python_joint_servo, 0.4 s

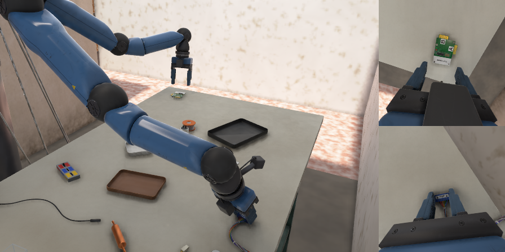R joints 49 49 36 31 -79 98, 580 -626 19, 46 24 -86, 47 -88 0, 34. L joints 13 47 52 8 -106 -132, 655 316 56, -9 -15 -99, -86 51 0, 69. Torso joints 620. Base. Camera 250 -1239 585, 25 87 -43, 96 -27 2
right.servo_j([0.862, 0.858, 0.626, 0.538, -1.383, 1.716])
right.gripper.move(0.034)
left.servo_j([0.221, 0.816, 0.914, 0.132, -1.844, -2.305])
left.gripper.move(0.069)
torso.move(0.620)
base.move(0.000, 0.000, 0.000)

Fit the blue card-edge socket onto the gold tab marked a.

right.servo_j([0.862, 0.860, 0.620, 0.538, -1.379, 1.715])
right.gripper.move(0.000)
left.servo_j([0.219, 0.824, 0.844, 0.130, -1.793, -2.318])
